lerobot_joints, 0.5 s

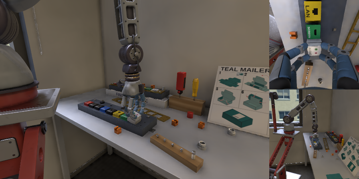R joints 84 43 132 2 2 -24, 268 -406 77, 1 -6 -100, 48 -88 6, 33, tips 19 -23 145, 18 26 146, -18 22 145, -18 -21 145. Torso joints 513. Camera -221 -188 324, 88 -39 -25, -41 -91 -1
{"j1.pos": 83.8, "j2.pos": 42.6, "j3.pos": 131.9, "j4.pos": 2.0, "j5.pos": 1.9, "j6.pos": -24.5, "grip.pos": 26, "thumb_x.pos": 19.1, "thumb_y.pos": -23.3, "thumb_z.pos": 145.0, "index_x.pos": 18.4, "index_y.pos": 25.8, "index_z.pos": 145.8, "middle_x.pos": -18.4, "middle_y.pos": 21.8, "middle_z.pos": 145.4, "ring_x.pos": -18.4, "ring_y.pos": -20.8, "ring_z.pos": 144.8, "t1.pos": 513.0}

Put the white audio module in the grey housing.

{"j1.pos": 83.7, "j2.pos": 41.0, "j3.pos": 132.2, "j4.pos": 0.9, "j5.pos": 3.0, "j6.pos": -23.3, "grip.pos": 14, "thumb_x.pos": 18.8, "thumb_y.pos": 3.2, "thumb_z.pos": 133.3, "index_x.pos": 18.4, "index_y.pos": -15.1, "index_z.pos": 124.6, "middle_x.pos": -18.4, "middle_y.pos": -13.2, "middle_z.pos": 127.2, "ring_x.pos": -18.4, "ring_y.pos": 13.0, "ring_z.pos": 127.0, "t1.pos": 513.0}
